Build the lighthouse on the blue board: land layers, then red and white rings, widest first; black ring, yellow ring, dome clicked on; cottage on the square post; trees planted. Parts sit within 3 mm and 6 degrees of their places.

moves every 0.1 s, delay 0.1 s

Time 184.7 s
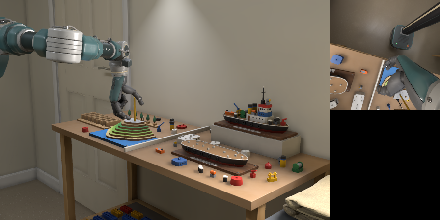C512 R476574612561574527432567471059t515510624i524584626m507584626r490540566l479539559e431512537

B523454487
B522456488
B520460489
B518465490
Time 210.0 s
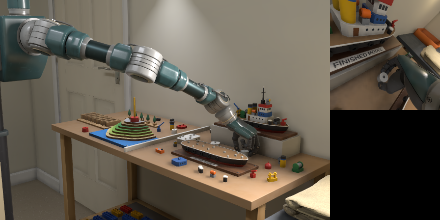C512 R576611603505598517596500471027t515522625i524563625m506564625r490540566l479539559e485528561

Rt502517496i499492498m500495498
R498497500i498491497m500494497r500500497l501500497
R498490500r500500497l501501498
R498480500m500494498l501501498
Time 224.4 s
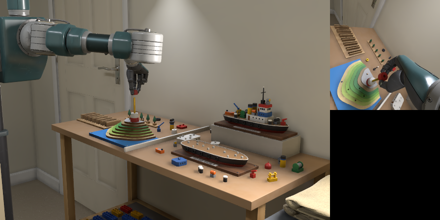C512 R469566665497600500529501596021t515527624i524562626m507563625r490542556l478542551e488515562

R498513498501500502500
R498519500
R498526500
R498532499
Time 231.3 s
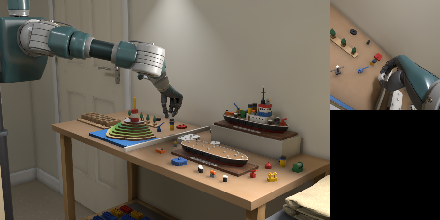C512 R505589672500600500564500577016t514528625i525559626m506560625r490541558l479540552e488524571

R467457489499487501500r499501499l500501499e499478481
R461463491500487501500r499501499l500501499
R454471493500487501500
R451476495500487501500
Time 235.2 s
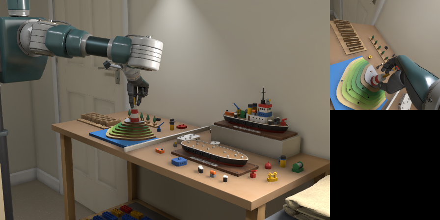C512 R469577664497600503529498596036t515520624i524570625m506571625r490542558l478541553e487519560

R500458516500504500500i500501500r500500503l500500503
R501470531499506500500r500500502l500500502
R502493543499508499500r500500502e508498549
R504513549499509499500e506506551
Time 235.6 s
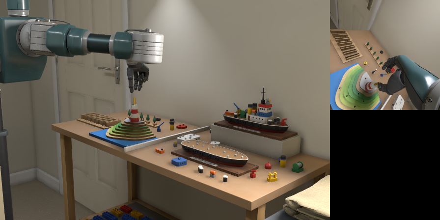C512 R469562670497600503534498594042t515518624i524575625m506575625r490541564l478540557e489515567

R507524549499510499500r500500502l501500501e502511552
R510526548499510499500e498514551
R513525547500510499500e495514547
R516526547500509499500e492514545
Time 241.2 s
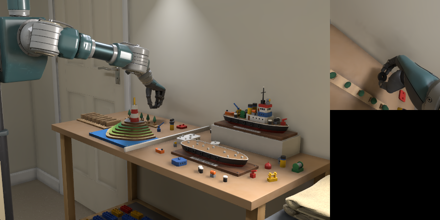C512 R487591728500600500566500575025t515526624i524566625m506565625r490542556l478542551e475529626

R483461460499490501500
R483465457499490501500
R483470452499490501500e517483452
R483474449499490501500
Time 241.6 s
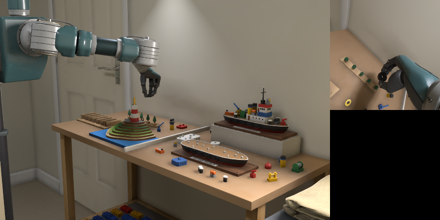C512 R481575711500600500555500583025t515526624i524566625m506565625r490542556l478542551e485522609

R484479447499490501500
R484482446499490501500
R484485445499491501500
R484485445500491501500
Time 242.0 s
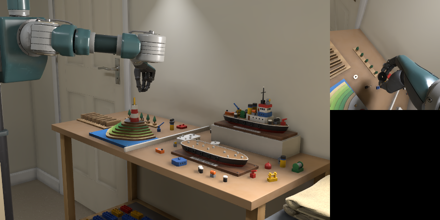C512 R475566689500600500543500590025t515526624i524566625m506565625r490542556l478542551e490517588

R485489448500491501500e495491446
R486493453499491501500
R491503469499494501500
R495511487499497501500
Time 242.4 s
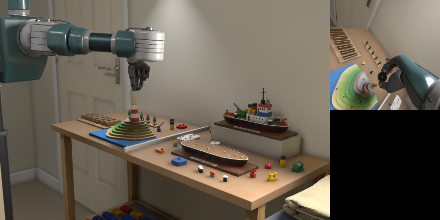C512 R470561668500600500532500595025t515526624i524566625m506565625r490542556l478542551e489513566

R498512498
hold
hold
hold
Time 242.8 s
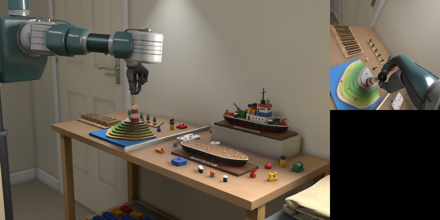C512 R469565665499600499529501596025t515526624i524566625m506565625r490542556l478542551e488515562

hold
hold
hold
R499505500501500498500
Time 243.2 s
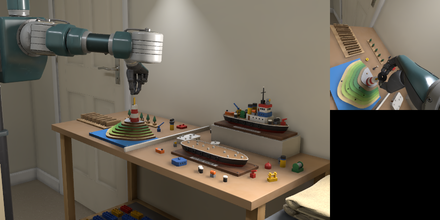C512 R469565664499600499529501596025t515526624i524566625m506565625r490542556l478542551e488515562

R498509499502499497500
R498512498
R498512499501500499500
R499515500
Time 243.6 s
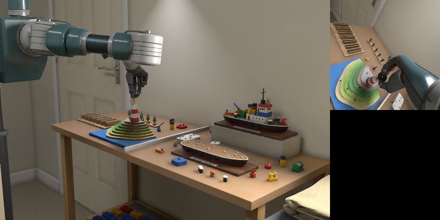C512 R469569664501600501528499596025t515526624i524566625m506565625r490542556l478542551e487516561

R498518500
R498517500
R498511500
R498505500
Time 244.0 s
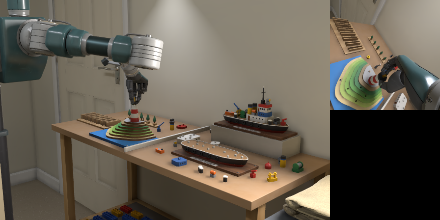C512 R469576664501600501529499596025t515526624i524566625m506565625r490542556l478542551e487519561

hold
hold
R499500500t500511498i499495499m500495499
R499501500t500504499i500498499m500498499
Rt500499500i500501500m500501500
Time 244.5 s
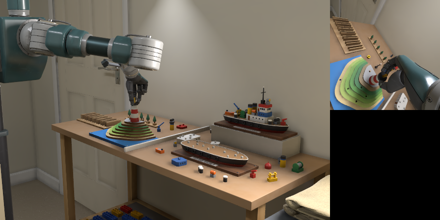C512 R469576664501600501529498596025t515525624i524566625m506565625r490542556l478542551e487520562

Rt500499500i500501500m500501500
Rt500498500i500502500m500502500
R498498500t500498500i500503500m500503500
R498491500500499500500t500495500i500506500m500507500r500499501l500499501
R498482500500498500500i500506500m500507500r500497503l500500503
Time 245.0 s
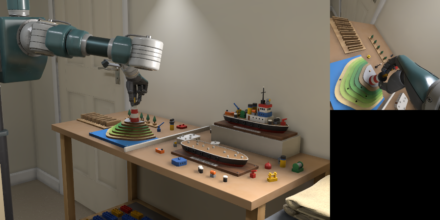C512 R469576664501600501529499596030t515523624i524568625m506568625r490542556l478542551e487520562

R499468501500494500500r500498506l500499503
R497460503500489500500i500502500l501498506e501481496
R491469509500484500500r500500503
R485487515500482500500r500500502l500500503
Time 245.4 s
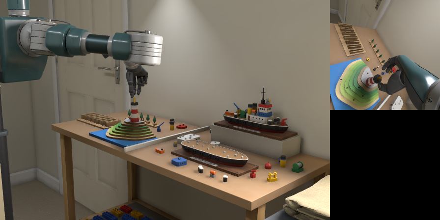C512 R469565664501600501520498598041t515519624i524574625m506575625r490540561l478540555e487515561

R482498519500481500500r500500502l500500502
R481500519500480500500r500500502
R482501518500480500500r500500502
R484503517500480500500r500500502
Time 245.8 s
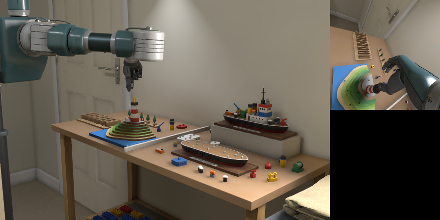C512 R462562671501600501493499600041t515519624i524574625m506575625r490540564l478539559e489514568

R487506517500481500500
R490509516500481500500
R493512516500480500500
R495515515500480500500
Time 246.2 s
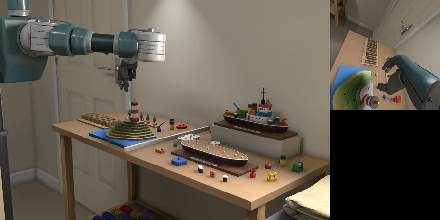C512 R457564678501600501466499594041t515519624i524574625m506575625r490540566l479539559e490516577

R498517514500480500500e499510523
R500519513500481499500e498511522
R502521513500481499500e497513524
R502522513500480500500e496515526
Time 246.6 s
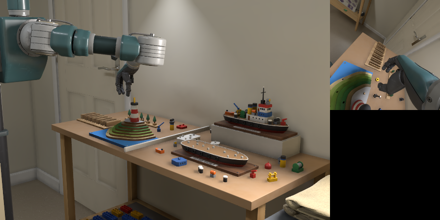C512 R457571684500600501440500580041t515519624i524574625m506575625r490540566l479539559e489520587

R502521513499480500500e495514526
R502521513500480500500e494513526
R502521513500480499500e492514528
R503521513500480499500e491513530
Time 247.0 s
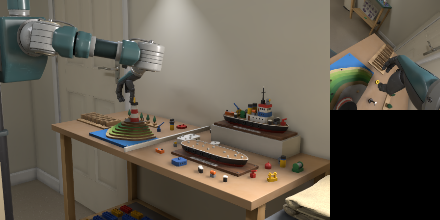C512 R458580690500600500420500560041t515519624i524574625m506575625r490540566l479539559e487525597

R502520513500480499500
R502521513500480500500
R502521513499480500500
R503521513499481499500
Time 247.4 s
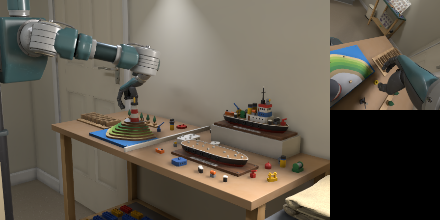C512 R459589695500600500406500535041t515519624i524574625m506575625r490540566l479539559e483531610

R503520512500482499500
R502520510500483499500
R500519506500488500500
R499517502500493499500
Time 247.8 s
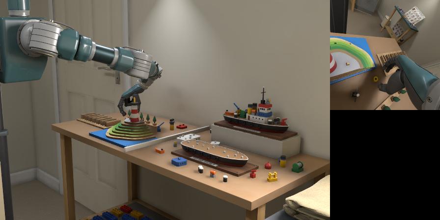C512 R461598701500600500400500509041t515519624i524574625m506575625r490540566l479539559e475535624

R499510499500497499500
hold
R499499500
hold
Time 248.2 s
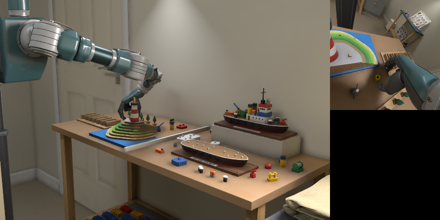C512 R461603701500600500400500503041t515519624i524574625m506575625r490540566l479539559e472537627

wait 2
R498504498t500505500i500496500m500496500
R499509497
R499514496t500505500i500496500m500496500
R499516497t500505500i500496500m500496500
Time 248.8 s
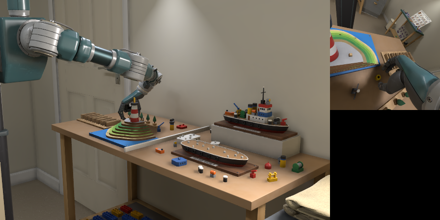C512 R461604701500600500400500503035t515522625i524572625m506572625r490540566l479539559e472537627

R498514498t500504500i500496500m500496500e495505503
R498510499t500505500i500496500m500496500e496502504
Rt500505500i500496500m500496500
Rt500505500i500496500m500496500
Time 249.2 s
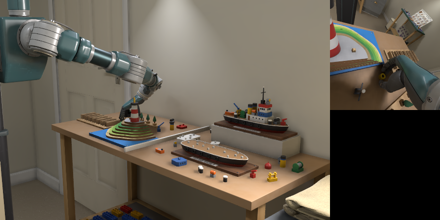C512 R461610700500600500400500503025t515527625i524567625m506567625r490540566l479539559e471540627

Rt500504500i500496500m500496500
Rt500505500i500496500m500496500
Rt500505500i500496500m500496500
Rt500500499i499500500m501496500
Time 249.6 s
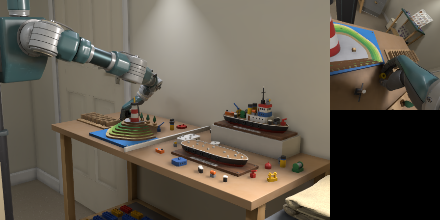C512 R461611700500600500400500503015t515532625i524562625m506562625r490540566l479539559e471540627

Rt500499499i500501500m501495500
R499500500t501507498i499497499m500499499
Rt501514497i499494499m499498498r500500498l500500498
Rt501512498i499495499r500500497l501500497
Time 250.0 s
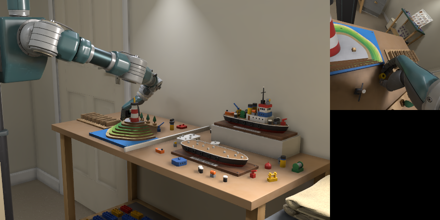C512 R461611700500600500400500503014t515532624i524562625m507559626r490540566l479539559e471540627

Rt501511497i499494498m500496498r500500497
Ri499493498r500500497l501501497
R498498499r500500497
R498491499t501511497r500500497l500500498
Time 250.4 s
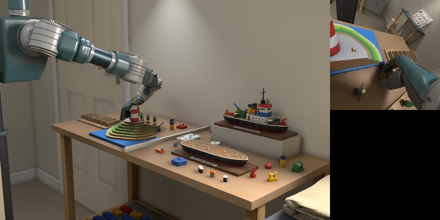C512 R461611700500600500400500503011t515535624i524562626m506560625r490540562l479540556e470540627

R499482499501502500500r500500497l500500498
R500473496501507500500m500495498l500500498
R501467491500513500500t501512496i499492497r500501498l500501498
R501465487500518500500e522485467
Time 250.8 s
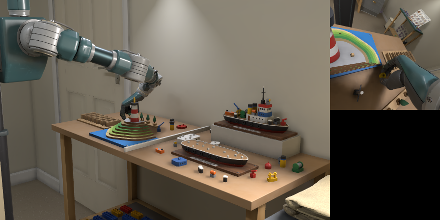C512 R461604699500600500400500507011t515535625i524562626m506560625r491540559l479540553e474537624

R501467486500520501500r499501498l500501499e520485465
R501469486500520501500m499495498r499501499l500501499e517486466
R500469487500520500500t502513496e515485467
R501469487500520500500r500502499
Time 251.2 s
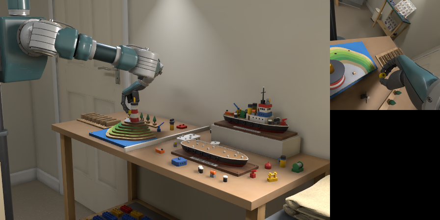C512 R462590694500600500406500533011t515535624i524562625m506560625r490541557l478541552e483531609

R501468486500520500500
R501468486499520501500t502514496m500495498
R501469486499520501500i499492498
R502469486500520500500
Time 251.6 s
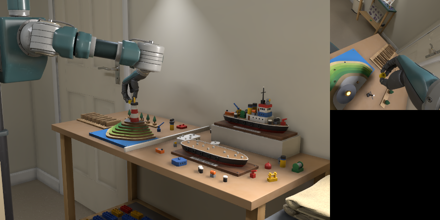C512 R463577688500600500419500559011t515535624i524562625m506560625r490543556l478542551e488524596

R502471485500520500500
R502475482500520500500i498490497e503481468
R503481479500520500500e501484467
R504488475499520500500
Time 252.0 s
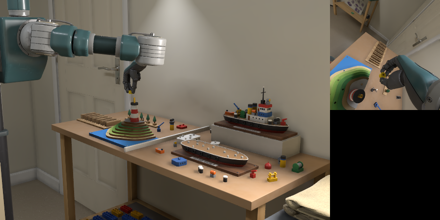C512 R465566681500600500439500579010t515536624i525562626m506559625r490543556l478542551e490517583

R505495472499520501500
R506499470500519500500
R506501472500517500500
R503502480499513500500
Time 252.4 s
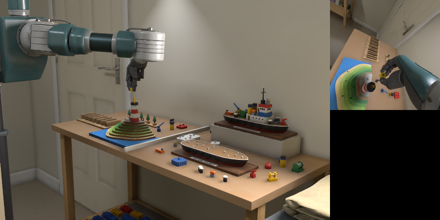C512 R468563670499600500464500593010t515536624i525562626m506559625r490543556l478542551e489514568

R501504489499508500500
R500503496
R499501499500501500500
hold
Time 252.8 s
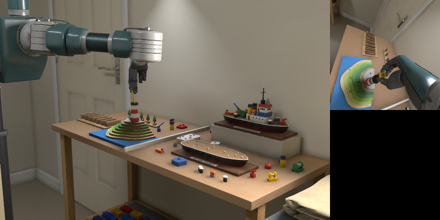C512 R469564664499600499477501597010t515536624i525562626m506559625r490543556l478542551e487514561

hold
hold
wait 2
R499504498501500500500
R500509496503500501500t503513495i497489496
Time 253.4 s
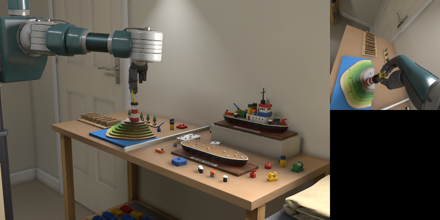C512 R469564664499600499477500597010t515536624i525562626m506559625r490543556l478542551e487514561

R500511496
R500510498501500501500
R499512500
R498514500
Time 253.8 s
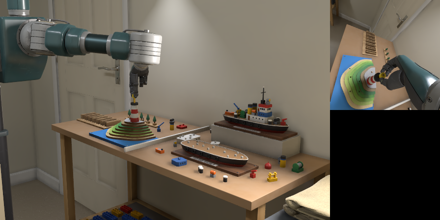C512 R470569663497600502477497597010t516535624i524562625m506559624r490543556l478542551e487515558

R498513499
R498509499
R498505499
hold
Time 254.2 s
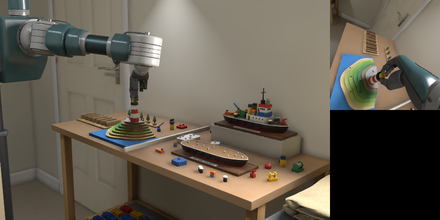C512 R470573663497600502477497597010t516536624i524562626m506559624r490543556l478542551e487517559

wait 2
Rt501507498i499494498m500498499
R498501499t500499500i500499500m500499500
Ri500501500m500501500
R498500499t500498500i500501500m500502500
Rt500498500i500502500m500502500
R498498500t500497500i500502500m500503500
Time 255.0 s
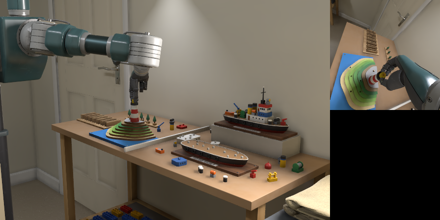C512 R470574663497600502477498597014t515534624i524565626m506561625r490543556l478542551e486517558

R498492500t500491500i499508499m500509500r500499502l500498502
R498483501t500486500i499514499m501517500r500498506l501497503
R499469501t500487500i500511499m501513500l500498505e500489498
R499461501i500504500m500506500e501484498
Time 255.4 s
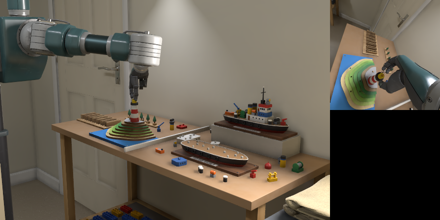C512 R470569663497600502477498597037t515523624i523576625m506574625r490541560l479539554e487516558

R499465501r500500502l500500503e501486498
R499477500500500500500r500500502
R499487500r500500502l501500502
Rr500500502
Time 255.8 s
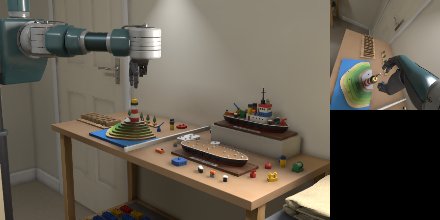C512 R470557663497600502477497597045t515517624i524577625m506577625r490541563l478539557e487511558

Rr500500502l501500502
hold
Rl500500501
hold
B499499501
B498495504
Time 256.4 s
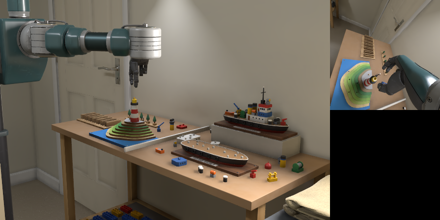C512 R470557663497600502477497597045t515517624i524577625m506577625r490541566l479539560e487511558

B496489508
B494482513
B492476517
B490470521
